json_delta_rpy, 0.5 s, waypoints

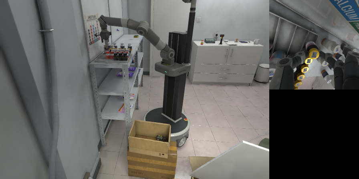R 505 -473 1206, -20 -33 -92, -33 -86 38, 31, tips 0 -29 176, 30 95 176, 0 25 178, -30 94 176. Base. Camera 1325 1140 1577, -53 -72 -46, -80 60 -3

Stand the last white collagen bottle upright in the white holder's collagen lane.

{"arm": {"position": {"x": 4.0, "y": 4.6, "z": -15.4}, "rotation": {"roll": 0.2, "pitch": 0.1, "yaw": 0.0}, "grip": 0.10, "thumb": {"thumb_x": 0.0, "thumb_y": 7.1, "thumb_z": -2.5}, "index": {"index_x": 0.0, "index_y": -0.1, "index_z": 0.1}, "middle": {"middle_x": 0.0, "middle_y": -11.2, "middle_z": -3.4}, "ring": {"ring_x": 0.0, "ring_y": 0.5, "ring_z": 0.3}}, "base": {"forward": 0.0, "left": 0.2, "turn_left": 0.0}}
